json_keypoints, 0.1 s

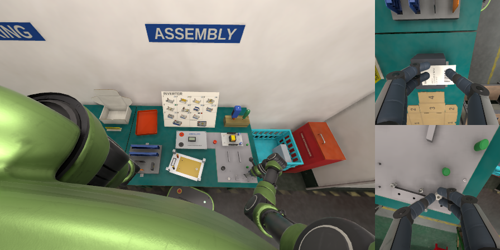R 403 -315 29, 1 0 -100, 70 -72 1, 3, tips 0 -12 145, 12 8 147, -12 9 147. L 125 634 150, 0 0 -100, -97 -23 0, 29, tips 0 24 145, 12 -22 146, -12 -22 146. Base. Camera 94 24 1015, 45 18 -87, 36 -93 0
{"right": {"points": [401.9, -314.7, 149.1, 394.3, -306.9, 29.1, 410.7, -323.7, 29.2], "thumb": [0.0, -12.0, 144.9], "index": [11.5, 8.1, 146.6], "middle": [-11.5, 9.0, 146.6]}, "left": {"points": [125.4, 634.7, 270.2, 101.3, 628.9, 150.2, 149.2, 640.1, 150.2], "thumb": [0.0, 24.0, 145.5], "index": [11.5, -22.3, 146.1], "middle": [-11.5, -22.3, 146.1]}, "base": [0.0, 0.0, 0.000]}

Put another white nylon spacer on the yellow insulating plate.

{"right": {"points": [395.9, -277.3, 170.8, 389.6, -270.6, 50.7, 403.6, -284.9, 50.8], "thumb": [0.0, -8.5, 143.6], "index": [11.5, 6.3, 146.0], "middle": [-11.5, 5.5, 145.2]}, "left": {"points": [125.3, 634.9, 270.1, 101.1, 628.9, 150.1, 149.3, 640.3, 150.1], "thumb": [0.0, 24.3, 145.5], "index": [11.5, -22.6, 146.2], "middle": [-11.5, -22.6, 146.2]}, "base": [0.1, 0.1, 0.000]}
